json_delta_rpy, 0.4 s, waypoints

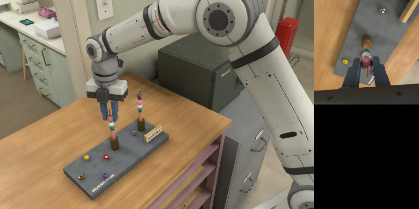R 578 258 161, -7 5 -100, -67 -75 0, 21. Camera -66 443 688, 71 -38 -60, -49 -87 -2

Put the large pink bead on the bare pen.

{"arm": {"position": {"x": 0.1, "y": -0.2, "z": -6.3}, "rotation": {"roll": 0.0, "pitch": -0.1, "yaw": 0.0}, "grip": 0.16}}
